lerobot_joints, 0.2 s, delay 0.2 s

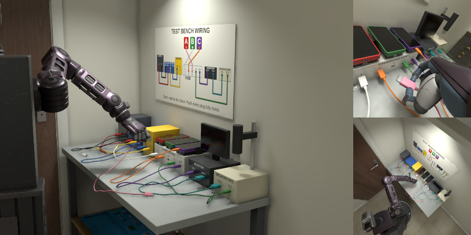R joints 110 -3 128 112 36 14 -96, 340 -486 112, 20 -21 -96, -72 -70 0, 5, tips 15 26 90, 17 49 91, 6 38 52, -8 36 46, -18 35 42. Torso joints 646. Base. Camera -1242 -220 523, 95 -25 -19, -25 -97 0
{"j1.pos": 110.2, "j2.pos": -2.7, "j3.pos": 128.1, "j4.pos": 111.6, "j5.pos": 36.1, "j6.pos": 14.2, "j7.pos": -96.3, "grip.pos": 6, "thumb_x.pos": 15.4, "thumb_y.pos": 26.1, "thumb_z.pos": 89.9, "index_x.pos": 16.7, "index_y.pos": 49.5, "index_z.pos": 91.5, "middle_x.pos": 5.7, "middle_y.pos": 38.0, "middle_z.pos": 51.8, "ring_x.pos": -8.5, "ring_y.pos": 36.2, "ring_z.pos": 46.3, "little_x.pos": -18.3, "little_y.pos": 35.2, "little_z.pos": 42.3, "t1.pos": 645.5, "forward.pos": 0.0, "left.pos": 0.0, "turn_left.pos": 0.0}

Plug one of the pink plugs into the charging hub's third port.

{"j1.pos": 107.4, "j2.pos": -2.1, "j3.pos": 126.7, "j4.pos": 108.6, "j5.pos": 35.9, "j6.pos": 19.4, "j7.pos": -92.2, "grip.pos": 0, "thumb_x.pos": 17.4, "thumb_y.pos": 35.1, "thumb_z.pos": 85.9, "index_x.pos": 17.3, "index_y.pos": 41.5, "index_z.pos": 87.1, "middle_x.pos": 5.7, "middle_y.pos": 37.8, "middle_z.pos": 52.3, "ring_x.pos": -8.6, "ring_y.pos": 36.4, "ring_z.pos": 45.9, "little_x.pos": -17.7, "little_y.pos": 34.4, "little_z.pos": 43.1, "t1.pos": 645.5, "forward.pos": 0.0, "left.pos": 0.1, "turn_left.pos": 0.0}
